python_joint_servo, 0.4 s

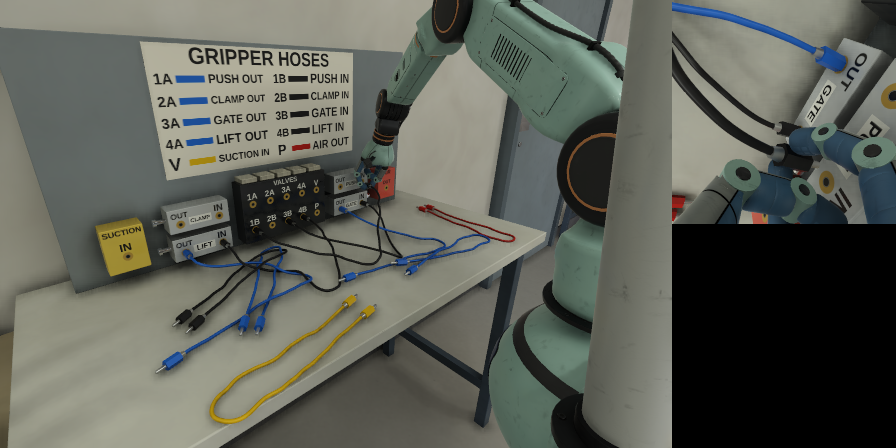R joints 23 46 72 15 38 -29, 635 -243 117, 32 -1 -95, 94 -7 32, 21, tips 0 28 100, 13 5 143, -13 4 142. Torso joints 281. Base. Camera -104 485 413, 72 -58 -37, -63 -78 -1
arm.servo_j([0.399, 0.801, 1.265, 0.266, 0.660, -0.505])
arm.gripper.move(0.021)
arm.move_thumb(0.000, 0.028, 0.100)
arm.move_index(0.013, 0.005, 0.143)
arm.move_middle(-0.013, 0.004, 0.142)
torso.move(0.281)
base.move(0.000, 0.000, 0.000)

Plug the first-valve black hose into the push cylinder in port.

arm.servo_j([0.410, 0.834, 1.173, 0.254, 0.719, -0.496])
arm.gripper.move(0.006)
arm.move_index(-0.002, 0.003, 0.135)
arm.move_middle(0.000, 0.002, 0.136)
